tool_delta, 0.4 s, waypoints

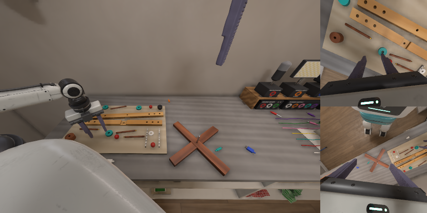R 170 56 165, 0 100 0, -81 0 58, 128. L -322 459 340, 1 100 0, 81 -1 58, 56. Base. Head 36 40. Camera 530, 0 64 76, 100 0 0

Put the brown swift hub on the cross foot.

R500500500 L596367495501500499500 B500500500
